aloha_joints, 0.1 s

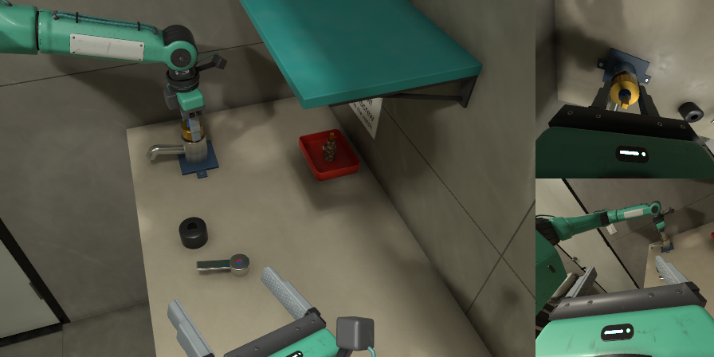R joints 13 33 -19 124 -71 63 -35, 427 -66 331, -5 100 -7, 94 2 -33, 110. L joints 66 58 -83 76 81 -73 -169, 625 488 95, 0 0 -100, -12 -99 0, 48. Torso joints 797. Base. Camera 330 -306 773, 37 59 -72, 84 -55 -1
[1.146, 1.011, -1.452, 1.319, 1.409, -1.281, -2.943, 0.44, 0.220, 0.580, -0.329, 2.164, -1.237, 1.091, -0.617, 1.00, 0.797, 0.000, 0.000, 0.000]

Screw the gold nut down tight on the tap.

[1.166, 1.012, -1.483, 1.317, 1.423, -1.271, -2.970, 0.59, 0.221, 0.580, -0.329, 2.164, -1.237, 1.091, -0.616, 1.00, 0.797, 0.000, 0.000, 0.000]
